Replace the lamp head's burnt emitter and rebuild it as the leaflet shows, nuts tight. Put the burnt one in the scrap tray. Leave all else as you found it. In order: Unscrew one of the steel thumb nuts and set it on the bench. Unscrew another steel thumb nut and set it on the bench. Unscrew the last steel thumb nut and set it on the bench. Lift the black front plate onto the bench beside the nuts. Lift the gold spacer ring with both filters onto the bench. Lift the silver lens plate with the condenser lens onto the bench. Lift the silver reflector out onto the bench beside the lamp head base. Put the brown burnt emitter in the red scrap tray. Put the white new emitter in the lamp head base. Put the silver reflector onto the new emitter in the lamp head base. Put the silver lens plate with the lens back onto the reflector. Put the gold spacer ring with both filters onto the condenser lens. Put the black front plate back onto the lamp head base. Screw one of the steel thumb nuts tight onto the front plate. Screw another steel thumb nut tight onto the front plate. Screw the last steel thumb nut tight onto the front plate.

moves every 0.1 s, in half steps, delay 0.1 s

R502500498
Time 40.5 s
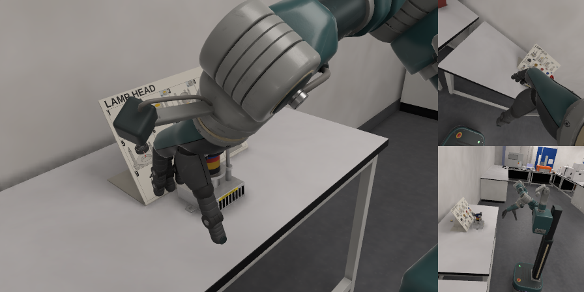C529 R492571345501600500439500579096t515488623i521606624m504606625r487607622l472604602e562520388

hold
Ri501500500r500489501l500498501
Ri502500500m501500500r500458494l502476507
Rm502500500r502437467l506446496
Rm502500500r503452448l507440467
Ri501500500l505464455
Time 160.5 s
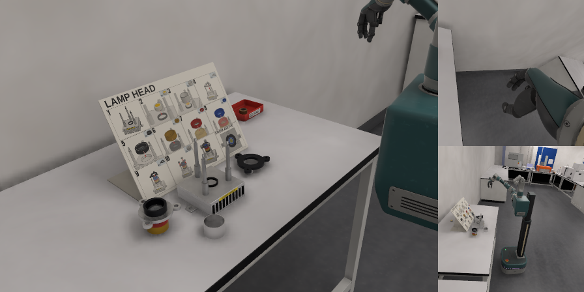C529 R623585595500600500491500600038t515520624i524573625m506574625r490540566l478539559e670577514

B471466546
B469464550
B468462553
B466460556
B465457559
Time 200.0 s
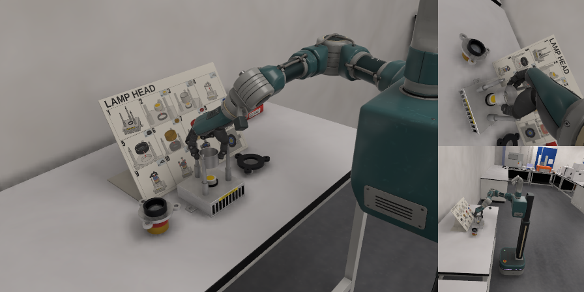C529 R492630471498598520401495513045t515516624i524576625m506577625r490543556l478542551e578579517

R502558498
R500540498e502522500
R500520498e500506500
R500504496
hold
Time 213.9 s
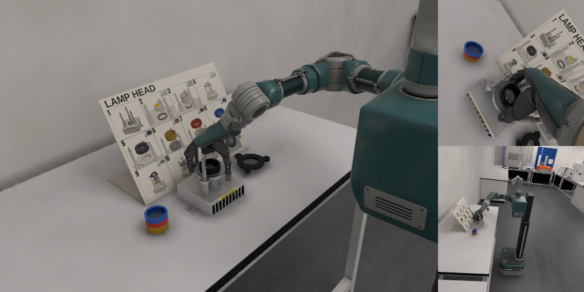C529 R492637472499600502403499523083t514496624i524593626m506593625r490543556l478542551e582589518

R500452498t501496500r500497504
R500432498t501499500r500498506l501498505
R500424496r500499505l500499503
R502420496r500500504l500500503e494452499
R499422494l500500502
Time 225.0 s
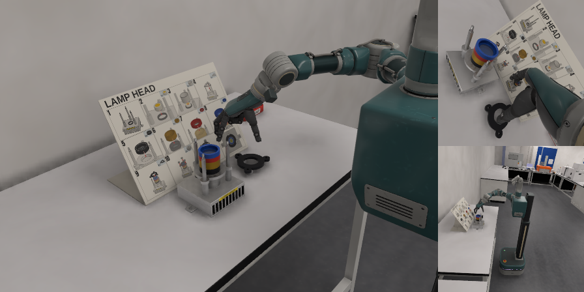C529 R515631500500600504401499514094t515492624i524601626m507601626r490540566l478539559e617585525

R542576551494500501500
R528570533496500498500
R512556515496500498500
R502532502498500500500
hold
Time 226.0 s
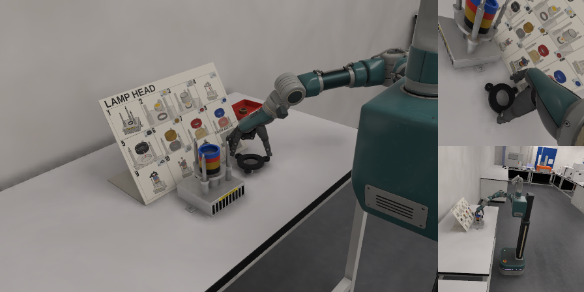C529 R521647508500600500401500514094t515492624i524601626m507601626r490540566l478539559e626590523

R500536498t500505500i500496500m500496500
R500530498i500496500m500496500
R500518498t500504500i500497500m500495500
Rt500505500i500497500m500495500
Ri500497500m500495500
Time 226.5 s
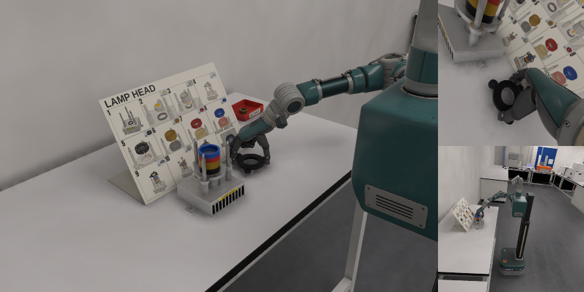C529 R521653508500600500401500514080t515499624i524595626m506594625r490540566l478539559e626593523

Rt500499500i500497500m500495500
Ri500497500m500501500
Ri500497500m500501500
Ri500497500
Rt500504501i499500500m500498500
Rt500513501i499497500m500494499r500501498l501500499
Rt500520501i499493500m500491499r500500497l501500497
Rt500521500i500490500m500490499r500500497
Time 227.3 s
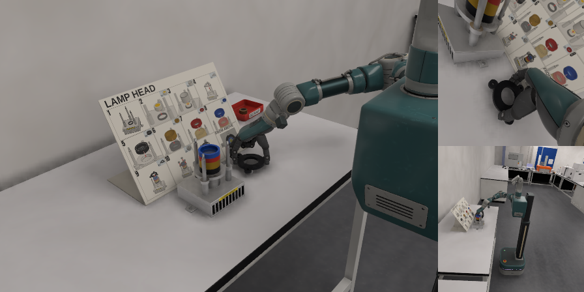C529 R521653508500600500401500514077t515500625i523592626m506592625r490540564l479539558e626593523

Ri500489500m500489499r500500497l501500497
Rt501520500r500500497
Rr500500497l500500498
Rr500500497l500500498
hold
R500494496r500501498l500501498
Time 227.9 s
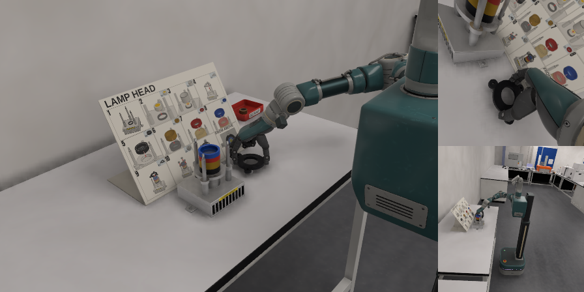C529 R521654508500600500401500514076t515501625i524591625m506592625r491540559l479539554e626593523

R500474496
R500448496
R500420496r499501499l500501499e502464504
R495400493
R488392481
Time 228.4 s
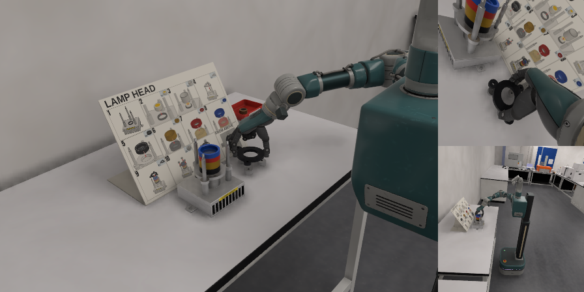C529 R521642508500600500401500514076t515500625i524591625m506592625r490541557l478541552e626587524

R478396468r500501499l500501499
R466406454
R455416443
R448428432
R443438424e413462496
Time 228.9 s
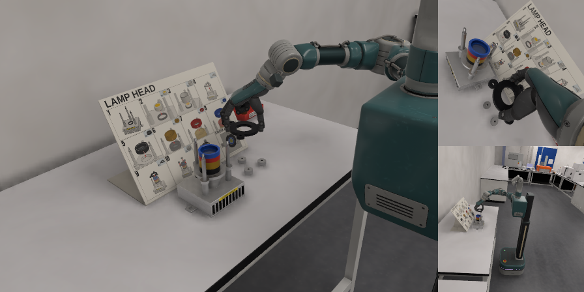C529 R513618499500600500401500514076t515500625i524591625m506592625r490542556l478542551e613579525

R438444419
R438450419
R440462423
R445480430
R457508443
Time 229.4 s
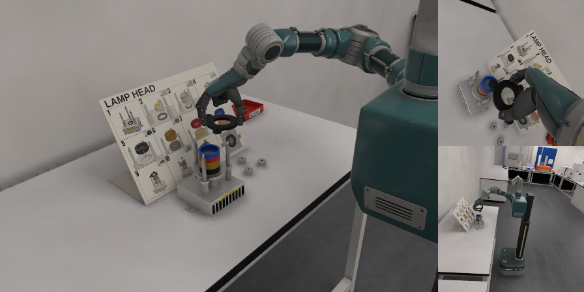C529 R498607479500600501401500514076t515501625i524591625m506592625r490542556l478542551e589572521

R469532457
R483546474e479516494
R490544487
R497528494
hold
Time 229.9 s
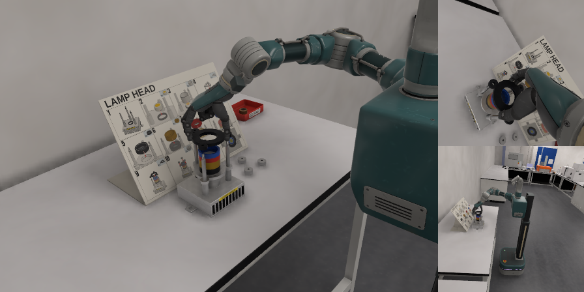C529 R492615472500600501401500514076t515501625i524591625m506592625r490542556l478542551e583575519

hold
hold
R502500496
R502504496
R502508498502498500500
R500510498
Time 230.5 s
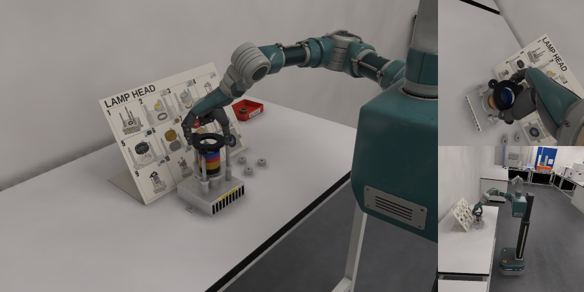C529 R492616472500600501401500514076t515501625i524591625m506592625r490542556l478542551e583575519

R500508498
R498508496
R500508496
R503506496
hold
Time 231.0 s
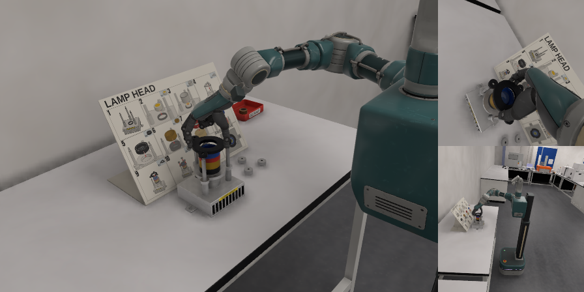C529 R492619472500600501401500513076t515501625i524591625m506592625r490542556l478542551e583577519

R500500498
R498500498t502519500i498488501m500489500r500501500
R500500498
R502502496
R502506496
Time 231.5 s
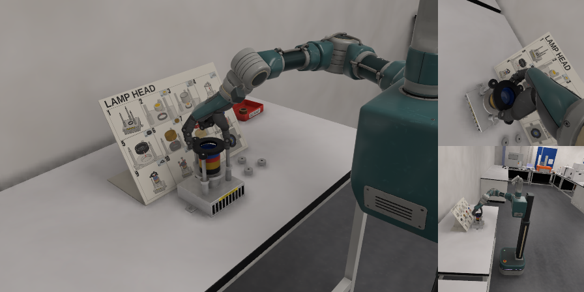C529 R492619472500600501401500513076t516500625i523591626m506592625r490543556l478542551e583577519

R502508498
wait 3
Rt500510501i500494500m500495500
R500498496t499500500i500499500m500499500
Rt500499500i500501500m500501500
Rt500499500i500502500m500502500
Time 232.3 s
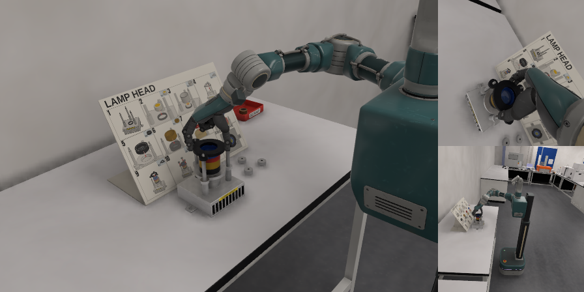C529 R492620472500600501401500513080t515498624i524593626m506594626r490543556l478542551e583578519

Rt501499500i500502500m500502500
R500494498t500498500i500503500m500503500
R500474498t500494500i500506500m500507500r500498503l500498503
R502452500t500495500i500506500r500497504l500499503
R507446507500494500500t500498500i500504500r500500505l501498505
R512454519500488500500t499503500i500497500m500497500r500499507l501498507
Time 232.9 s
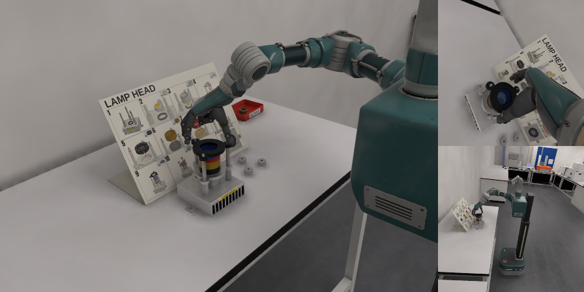C529 R493613473500600501401500512094t516492624i524601626m506601626r490541560l478540554e584574519

R520478534500484500500t499509500i500491500m500491500
R526500545500480500500t500511500i500489500m500489500l500500503
R531524557500472500500t500510500i500490500m500489500e565522518
R534536562500462500500t500510500i500490500m500488500
R538544566500456500500t500511500i500490500m500488500
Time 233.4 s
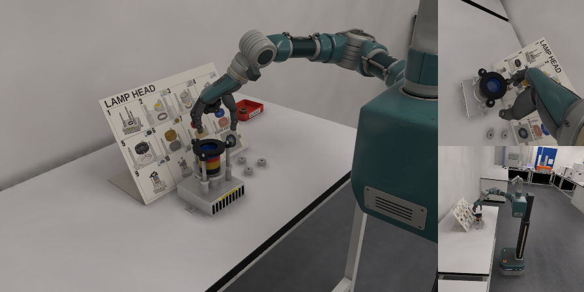C529 R498613483500600501400500494067t515505625i524587626m506587626r490540566l479539560e594576522

R538546566500454500500t500510500i500490500m500488500
R536546568500452500500t500509500m500494500
R536546566500450500500t500508500i500494500m500495500
R536550564500450500500t500503500i500496500
R533554560502452500500t500500499e516528498
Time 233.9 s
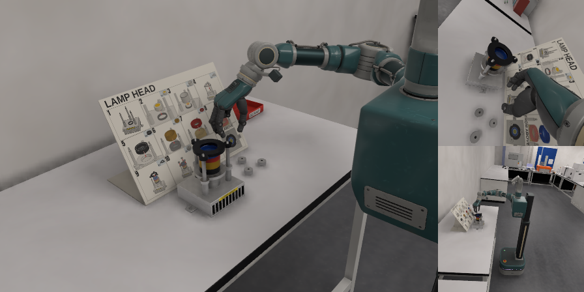C529 R508626502500600500413499451038t515520625i524573626m506573626r490540566l479539560e609587524

R531562555502456500500t500505499i500496499m500496499l500500499e508526497
R526568547502458500500t500502500i500499500m500499500l501500500
R520572534500464500500
R513568523500470500500m500502500
R507556511502480500500m500501500
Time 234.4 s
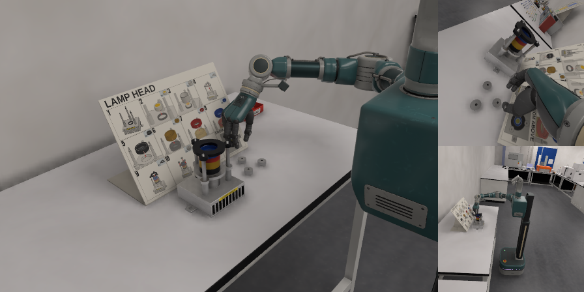C529 R514643514499600499434499425035t515522624i524571626m506571625r490540566l479539560e609595523

R504540503502488500500
R502520500502494500500
R500506498
hold
hold
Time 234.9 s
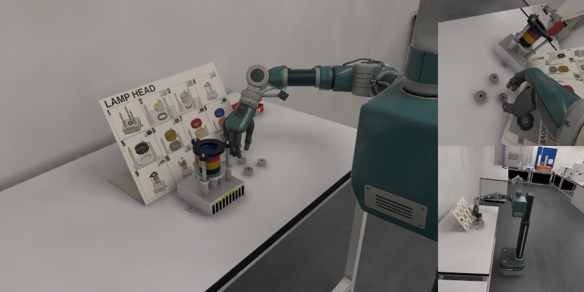C529 R515648515499600500439500421035t515522625i524571626m506572625r490540566l479539560e608597523

hold
R500516498
R500532498t500503500i500495500m500497500
R500540496t500506500i500493500m500495500
R500532496i500493500m500495500
R502520496t500505500i500493500m500495500
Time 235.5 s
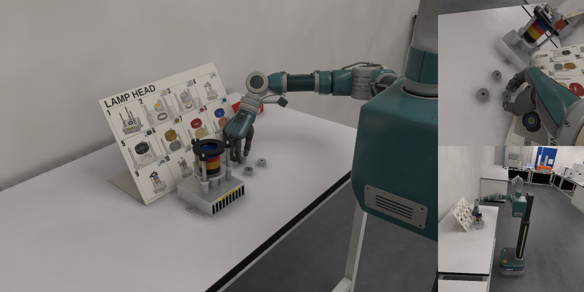C529 R514655515500600500439500421025t515526625i524565626m506567625r490540566l479539560e607600522

Rt500505500i500493500m500495500
R500500498t500499500i500498499m500495500
Rt500499500m500494500
Rt501509498i499493498m500497499l500500499
Rt501517496i499490498m500497498r500500497l500500497
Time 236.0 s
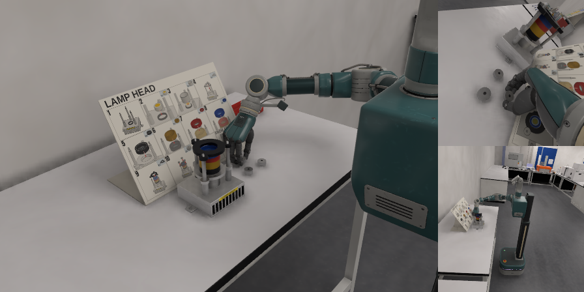C529 R514656514499600500439500421021t515526625i524561625m506562626r490540566l479539560e607601522

Rt501518495m500497497
Rm500495498r500500497l501500497
Rt502515496m500494497r500500497l501500498
R500486496500498500500t503514496i497490497r500500497l500500498
R497462492500496500500r500500497l500500498e493478505
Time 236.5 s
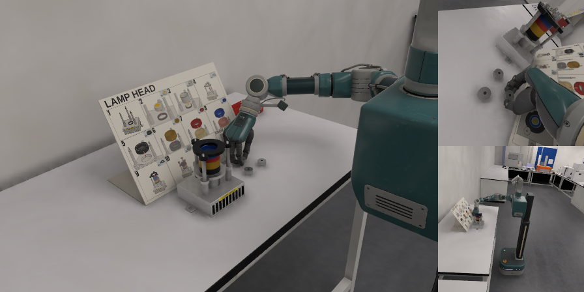C529 R515655515500600500439500421018t514529624i525561626m507563625r490540561l479539555e607600522

R486432484500486500500
R474412469500474500500r500501497l500501498
R460408452500464500500t503516496l500501498
R449412442500458500500t503515496m499495498
R444418436500452498500r499501499l500501499
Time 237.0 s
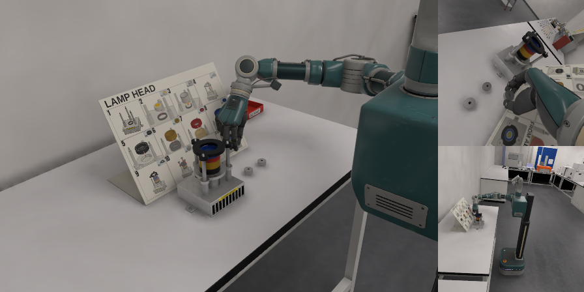C529 R507636507499600500459500409018t515528624i524561626m506562625r491540557l479540552e595593522

R442420434500448500500l500501499e390458471
R442420432500448500500e387452461
R442422432500450500500r500502499l500501499
R442424432500452500500
R444426436502458500500
